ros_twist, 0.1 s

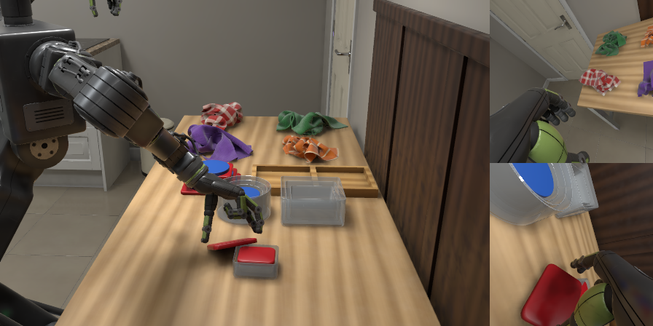R 256 -486 50, -14 -44 -89, 94 -34 2, 96, tips 15 -12 123, 24 106 124, 6 106 125, -10 40 66, -21 39 59. L 397 371 446, 0 0 -100, -100 0 0, 55, tips 15 -12 124, 21 -82 126, 4 -82 125, -12 -83 122, -27 -84 109. Base. Camera -322 -1259 591, 58 73 -37, 78 -62 0

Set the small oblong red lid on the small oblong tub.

right_twist: {linear: {x: -0.001, y: 0.004, z: -0.069}, angular: {x: 0.00, y: 0.00, z: 0.00}}
right_gripper: {position: 0.096}
right_thumb: {thumb_x: -0.001, thumb_y: 0.026, thumb_z: 0.001}
right_index: {index_x: 0.000, index_y: -0.025, index_z: 0.004}
right_middle: {middle_x: 0.000, middle_y: -0.026, middle_z: 0.000}
right_ring: {ring_x: 0.000, ring_y: 0.000, ring_z: 0.000}
right_little: {little_x: 0.000, little_y: 0.000, little_z: 0.000}
left_twist: {linear: {x: 0.000, y: 0.000, z: 0.000}, angular: {x: 0.00, y: 0.00, z: 0.00}}
left_gripper: {position: 0.055}
left_thumb: {thumb_x: 0.000, thumb_y: 0.000, thumb_z: 0.000}
left_index: {index_x: 0.000, index_y: 0.000, index_z: 0.000}
left_middle: {middle_x: 0.000, middle_y: 0.000, middle_z: 0.000}
left_ring: {ring_x: 0.000, ring_y: 0.000, ring_z: 0.000}
left_little: {little_x: 0.000, little_y: 0.000, little_z: 0.000}
cmd_vel: {linear: {x: 0.000, y: 0.000}, angular: {z: 0.00}}
